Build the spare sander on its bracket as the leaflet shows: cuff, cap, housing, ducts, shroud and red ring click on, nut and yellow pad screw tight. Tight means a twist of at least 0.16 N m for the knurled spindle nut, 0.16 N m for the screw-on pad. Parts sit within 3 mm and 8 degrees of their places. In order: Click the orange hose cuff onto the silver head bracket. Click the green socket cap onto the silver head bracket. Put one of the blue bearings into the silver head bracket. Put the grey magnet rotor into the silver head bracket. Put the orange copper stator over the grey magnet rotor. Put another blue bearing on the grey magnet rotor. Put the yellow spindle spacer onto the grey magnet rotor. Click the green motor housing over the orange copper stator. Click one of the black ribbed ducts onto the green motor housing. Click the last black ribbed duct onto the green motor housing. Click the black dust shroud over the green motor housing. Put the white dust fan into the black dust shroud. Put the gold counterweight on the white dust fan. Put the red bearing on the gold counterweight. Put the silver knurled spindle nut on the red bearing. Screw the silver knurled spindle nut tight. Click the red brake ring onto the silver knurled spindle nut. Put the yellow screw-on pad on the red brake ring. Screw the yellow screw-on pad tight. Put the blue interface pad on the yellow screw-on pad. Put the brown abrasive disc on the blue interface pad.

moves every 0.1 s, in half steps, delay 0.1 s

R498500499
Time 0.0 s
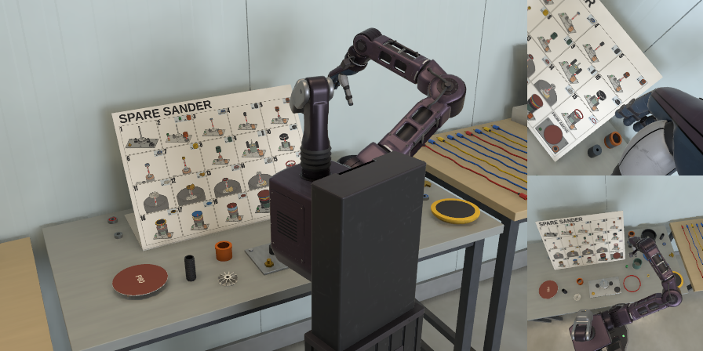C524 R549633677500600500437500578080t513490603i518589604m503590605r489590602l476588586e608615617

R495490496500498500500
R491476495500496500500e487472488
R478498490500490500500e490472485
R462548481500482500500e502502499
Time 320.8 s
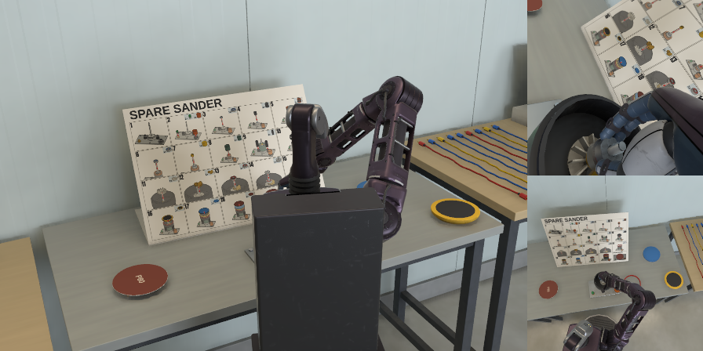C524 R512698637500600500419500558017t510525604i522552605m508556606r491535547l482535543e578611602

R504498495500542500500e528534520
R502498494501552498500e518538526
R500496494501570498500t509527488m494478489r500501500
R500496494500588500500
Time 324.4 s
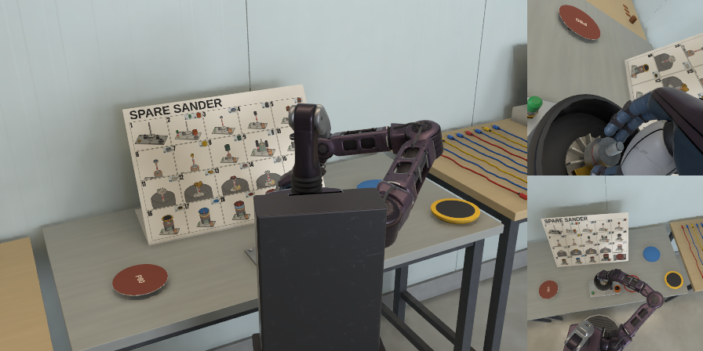C524 R512697637500600500400500507030t513518604i520561605m505561605r492534555l482533550e596643613

R497500497502456501500
hold
hold
hold
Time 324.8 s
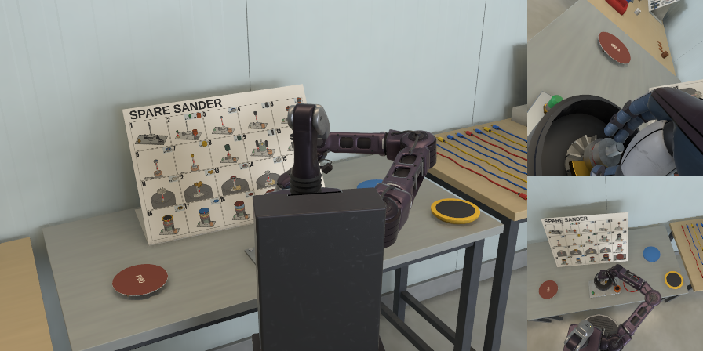C524 R512697637499600500402500481030t513518604i520561605m505561605r492534555l482533550e594650617

hold
Rt500504500i500494500m500495500
hold
Rt500504500i500494500m500495500
Rt500504500i500494500m500499500
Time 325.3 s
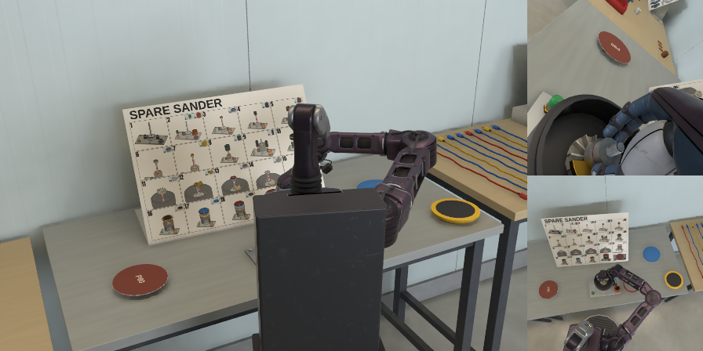C524 R512698637500600500402500481024t513520604i520557606m505557605r492534555l482533550e594650617

Rt500499500i500499500
Rt501512497i499494498m500493498r500500499l500500499
Rt502524491i498488495m499487494r500500497l501500498
Rt504532486i497483493m499483492
R499498498500514500500l501500498
R500498500500540500500t504531486i498484494m499483493r500500498l501500498
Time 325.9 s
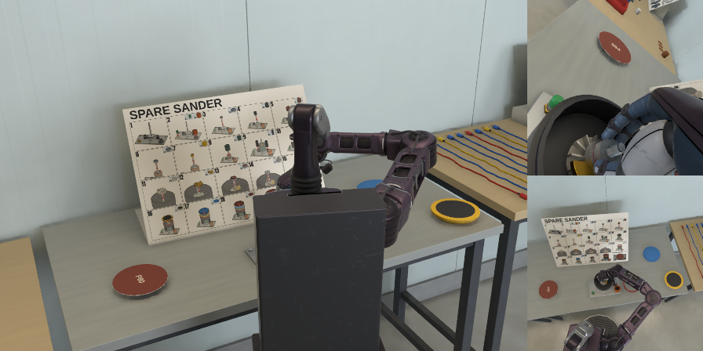C524 R512698637500600500402500481017t513524604i520553605m505555605r492534553l483533548e594650617

R500498500500566500500r500500498
R502498501500580500500r500500498l500500498e513442475
R501498498500586500500
R501498498500588500500t511529487m501482491r500500498l500500498
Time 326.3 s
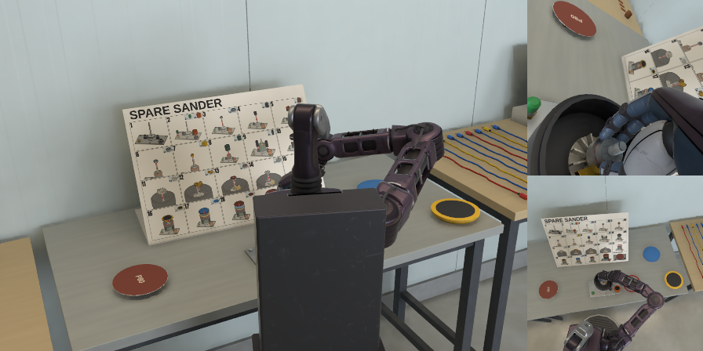C524 R512698637500600500403500525015t506526603i522552605m504556606r492534551l483533546e597644613

R501498498500588500500
R502498501500590500500t517528488m500479490r500500498l500501498
R500498500502592501500t519527487m497477489r500501498
R500498500502590499500t522527487i494485493e439472517
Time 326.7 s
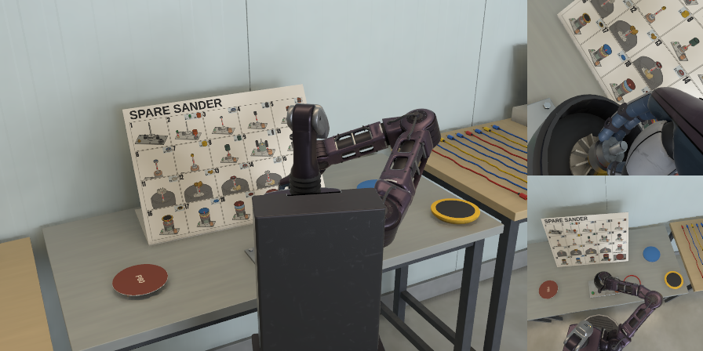C524 R512698637499600499434500575013t501529602i523551605m511558605r492534549l482533544e593635612

R499496496501590498500
R501496498501590498500t524528486m493476488r499501499l500501499e409448506
R503498503501584498500i497487494e401432491
R510498501501570496500t497517491i498489496m494479492e406428478
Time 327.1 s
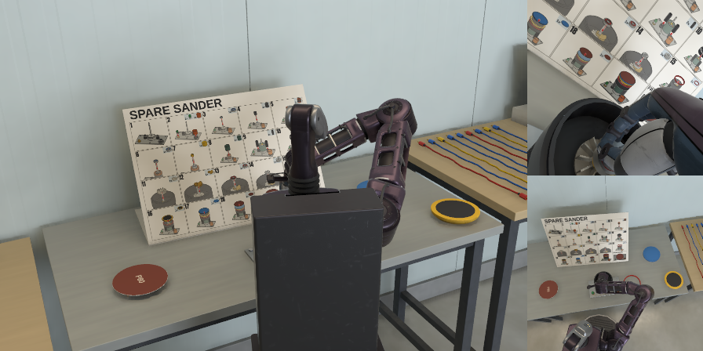C524 R509698637499600500487500599000t522542598i518545602m510555605r492535547l482534543e579629615

R515498492501550498500t494513494r500501499l500501500e433450480
R517498490e468474487
R515498490499510498500t497513493i499485494m497479490r500501500e491492495
Re498500499
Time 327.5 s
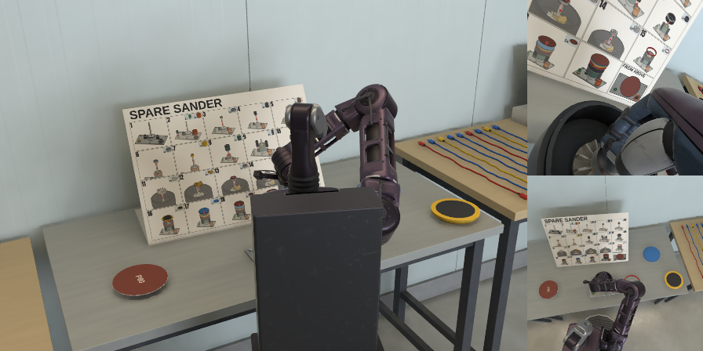C524 R509697638498600501514499599000t520543599i518546604m506555606r491536547l482535543e566618611

R513500489499502498500
Rt497513493i496488494m494481491
Rt495505497i497493496m495485493r500500501l500500501
Rt492489503i499505500m496496497r500498505l501498504
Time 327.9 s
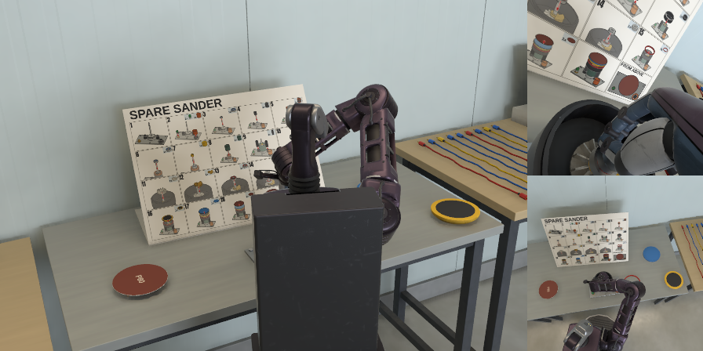C524 R510697638499600501515499599000t522543599i521545604m510554606r491536547l482535543e566618611

Rt492477505i501514501m497505498
Rt491475506i500515502m497506499r500498506l500499503
Rt489473505i500514501m498505499l500500501
Rt488477503i500505500r500500503l500500501
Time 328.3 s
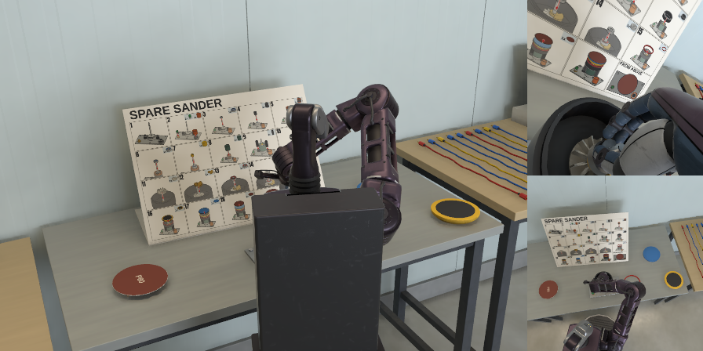C524 R511697637499600501516499599022t517526603i520559605m505562605r492534553l482534547e566618611

Rt497493501l500500501
Rt501502500i500498500m500499500l500500501
R498500499500488500500l500500501
R500500500500472500500l500500501
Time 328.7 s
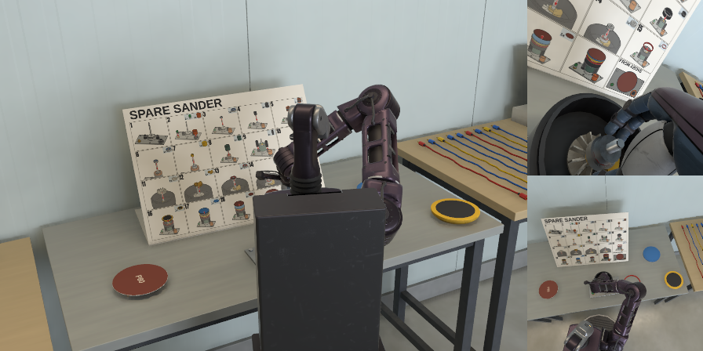C524 R512697637500600500515500599034t511515605i520561605m505562605r492534555l482534548e566618611

R502500501500438500500t501502500
R500500500501408498500e586518490
R502500501501390498500l501500501
R500498500500388500500
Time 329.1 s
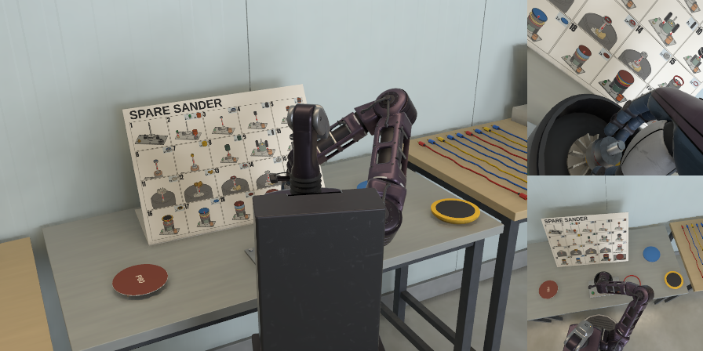C524 R512698637500600500469500595030t512518604i520561605m505561605r492534555l481534549e577621611

R498498501500402500500e569534492
R498498501501424502500l500499501e548536499
R496498501501454502500
R498498499
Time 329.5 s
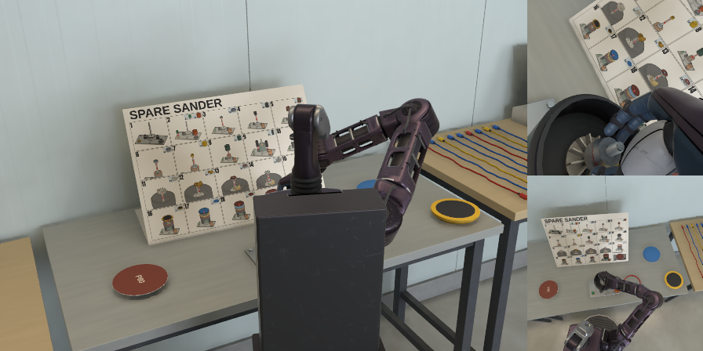C524 R512698637500600500420500559030t512518605i520561605m505561605r492534555l482533550e590627609

R499500498500496500500
R499500498
hold
hold
Rt500505500i500495500m500496500
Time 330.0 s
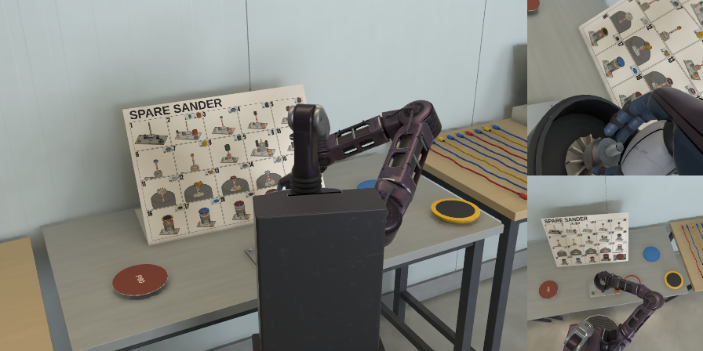C524 R512697637499600501417499556030t512518605i520561605m505561605r492534555l482533550e591628609

hold
Rt500505500i500495500m500496500
Rt500505500i500495500m500496500
Rt500499500i500495500m500496500
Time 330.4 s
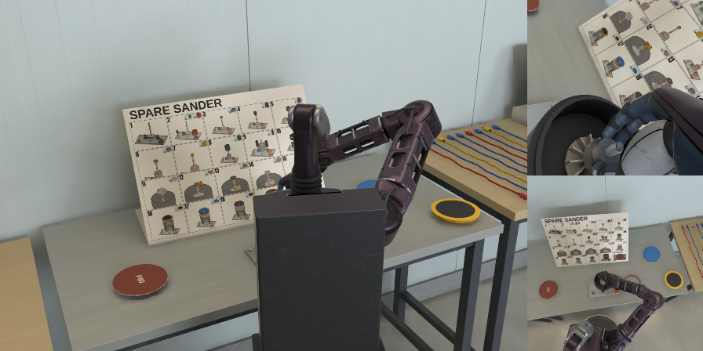C524 R512697637499600501417499556021t512522605i520556605m505557605r492534555l482533550e591628609

Rt500501500i500499500m501500500
Rt501514496i499494498m500495498r500500499l500500499
Rt503527490i498489496m500490495r500500497l501500498
Rt504534484i497484493m499485493
Rt504532485i497484494l501500498
R499500498499514498500m499484493r500500498l501500498
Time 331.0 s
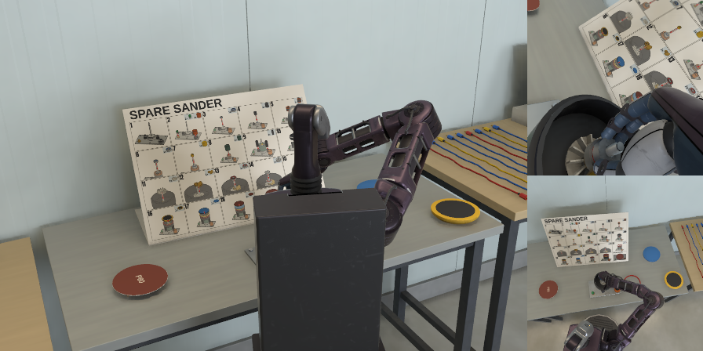C524 R512697637499600500417499556017t513524604i520554605m505556605r492534553l482533549e591628609

R499500498499540498500i498484494r500500498
R499500498500568500500r500500498l500500498
R501500498502586501500
R501500496502596501500m499482492r500500498l500500498
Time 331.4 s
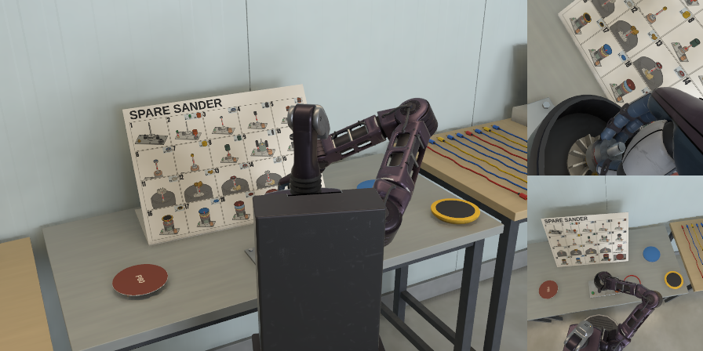C524 R512698637501600500428501569017t510525604i521553605m505557605r492534551l483533547e589627610

R499500496500600500500t511530486r500500498e417476516
R499498498500594500500t514528487m499480491l500501498e407464506
R501498498500580500500t518528488r500501498e407454491
R505498497500556500500t522528487m499478490e430460485
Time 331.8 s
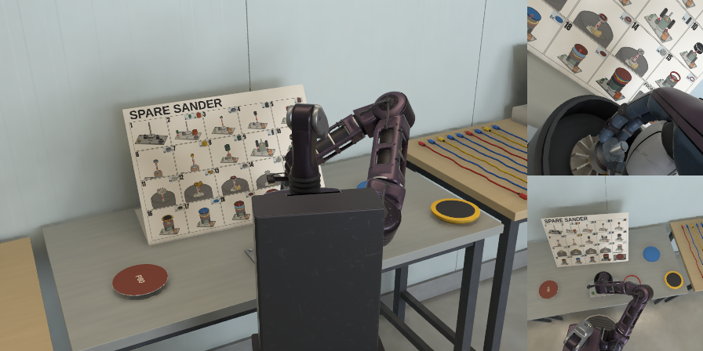C524 R511698637499600500490500600012t500529601i522549604m505558605r492533549l482533544e574623613

R507498498499532498500t526527487l500501499
Rt517523490m499480492r500501499
Rt514523490i496489496m498477491
R511504497500502500500
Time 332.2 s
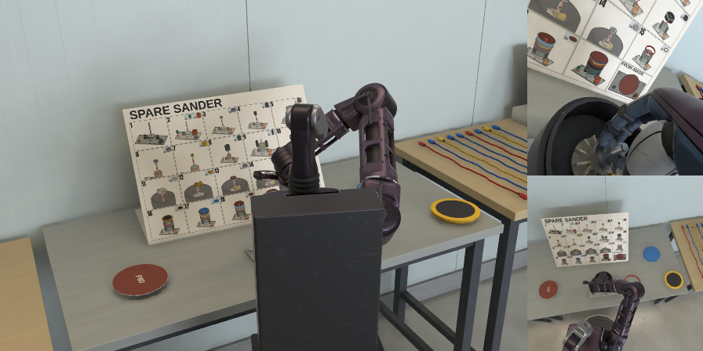C524 R510697637500600500515500599005t502535600i521546603m506560607r492535547l482534543e565617611

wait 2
Rt511518493i497493497m501482493r500501500
Rt504506498i499498499m501494498
Rt500499500i500501500m500501500r500499500
Rt500496500i501503500m499503500r500499500
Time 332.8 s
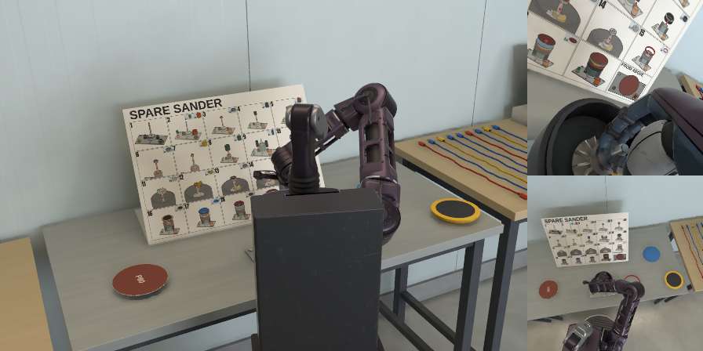C524 R510697637500600501515499599005t501535601i520545604m503560607r492536547l482535543e565617611

Rt500494500i500505500m499504499
Rt505479503i500517501m500511498r500500503l500500502
R511504499t509475504i500521501m502510498r500499503l500499503
Rt511472504i497520500m502503499r500499506l500499505
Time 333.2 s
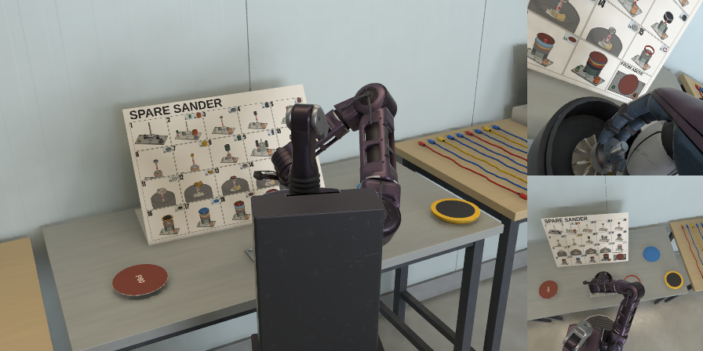C524 R510697637500600501515499599014t502532600i522552604m503566607r492535548l482534543e565617611

Rt509486502i497510499m502494499
Rt504500501i498500500
Rt500506501i500495501r500500503l501499502
hold
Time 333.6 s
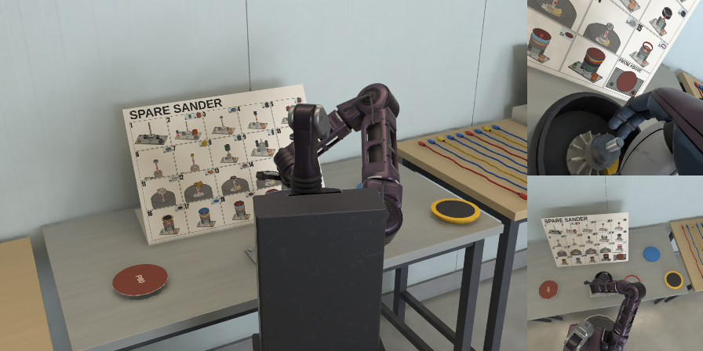C524 R512698637500600500516500599047t513508604i519570604m505566605r492534553l482533548e565617611

Rt499503500
Rl500500501
Ri500499500
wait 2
R499498498500486500500
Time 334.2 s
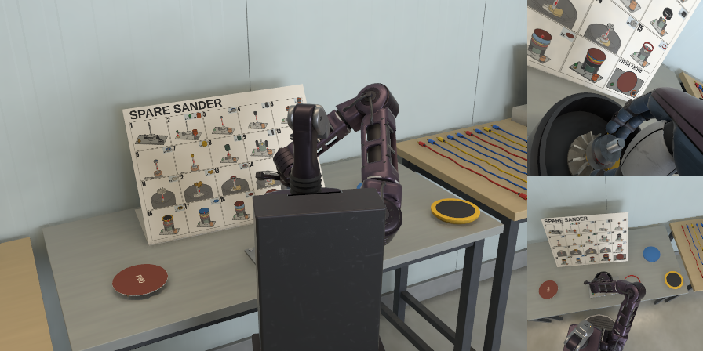C524 R512698637500600500516500599038t512514605i520565606m505565605r492534556l482533550e565617611

R499498498500468500500
R501496498500436500500
R504494499498410499500e590516490
R504494499500394500500
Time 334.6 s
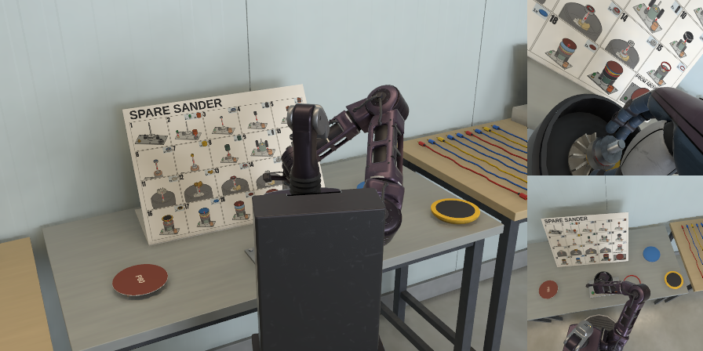C524 R512697636500600500486500599038t512514605i520565606m505565605r492534556l482533550e572619611

R504492499500392500500e584518480
R502494501500402500500e559512481
R499494502500416500500
R498494501499422502500e546548506
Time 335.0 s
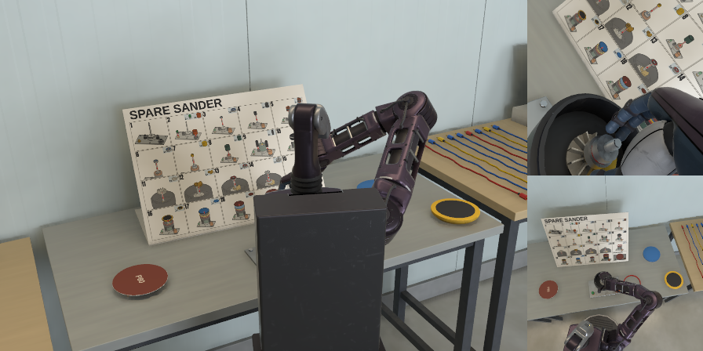C524 R513696637501600500425501567038t512514605i520565606m505565605r492534556l482533550e587622607

R499494502499424502500e552584523
R503494503500420500500
R501496502500414500500
R498494501500402500500
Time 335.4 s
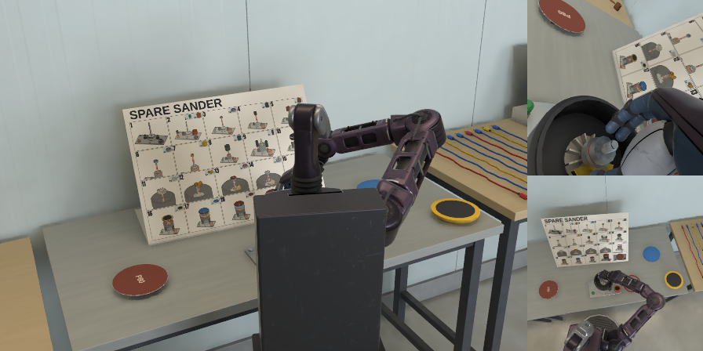C524 R513695637500600500402500519038t512514605i520565606m505565605r492534556l482533550e596634610

R496494501500398500500
R498494501500410500500e457542534
R496496499500434500500
R496498499500464500500
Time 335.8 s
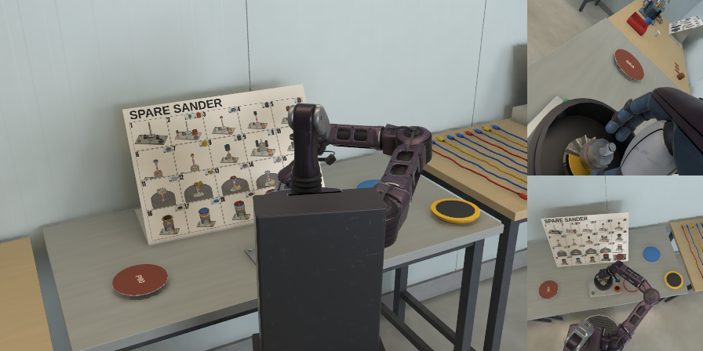C524 R513694638500600500410500457038t512514605i520565606m505565605r492534556l482533550e591648617

R499500498
hold
hold
R506474500502504501500
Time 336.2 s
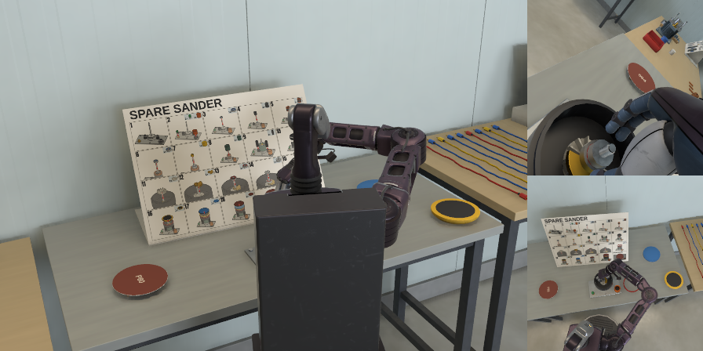C524 R513694638500600500414500449038t512514605i520565606m505565605r492534556l482533550e588649619

R518454503502508501500
R554456509500518500500e545480473
R587476516500530500500e572488458
R607488519500536500500e585498447
